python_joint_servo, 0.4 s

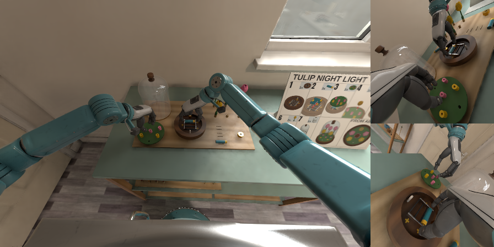R joints 59 7 -45 59 70 -77 -61, 541 -13 42, 0 1 -100, -2 100 1, 39, tips 15 10 125, 15 84 125, 6 44 67. L joints 47 48 -55 118 39 -68 35, 479 169 74, 0 0 -100, -91 42 0, 28, tips 15 -25 124, 23 -68 125, 6 -68 125. Torso joints 302. Base. Camera 144 2 548, 59 1 -80, 2 -100 0
right.servo_j([1.026, 0.120, -0.784, 1.030, 1.222, -1.337, -1.058])
right.gripper.move(0.039)
right.move_thumb(0.015, 0.010, 0.125)
right.move_index(0.015, 0.084, 0.125)
right.move_middle(0.006, 0.044, 0.067)
left.servo_j([0.824, 0.830, -0.962, 2.052, 0.680, -1.181, 0.611])
left.gripper.move(0.028)
left.move_thumb(0.015, -0.025, 0.124)
left.move_index(0.023, -0.068, 0.125)
left.move_middle(0.006, -0.068, 0.125)
torso.move(0.302)
base.move(0.000, 0.000, 0.000)

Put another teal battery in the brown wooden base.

right.servo_j([1.030, 0.157, -0.773, 1.127, 1.228, -1.385, -0.995])
right.gripper.move(0.040)
right.move_thumb(0.015, 0.009, 0.125)
right.move_index(0.015, 0.085, 0.125)
right.move_middle(0.006, 0.044, 0.074)
left.move_thumb(0.015, -0.025, 0.125)
